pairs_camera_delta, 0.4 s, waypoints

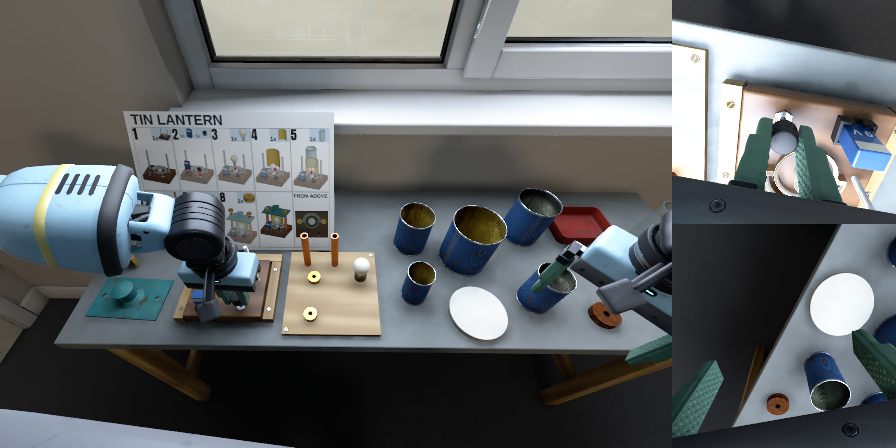R 323 120 391, 0 64 77, -63 -60 49, 110. L -184 136 560, -1 63 78, -100 -5 3, 21. Base. Head 6 50. Camera 582, 0 -64 -77

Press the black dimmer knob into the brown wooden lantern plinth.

R: position x=+0 y=+0 z=+0 rotation rx=+0.0 ry=-0.1 rz=-0.1 | L: position x=+1 y=+5 z=+8 rotation rx=+0.5 ry=+0.4 rz=-0.3 grip=-20 | base forward=+0 left=+0 turn_left=+0.0
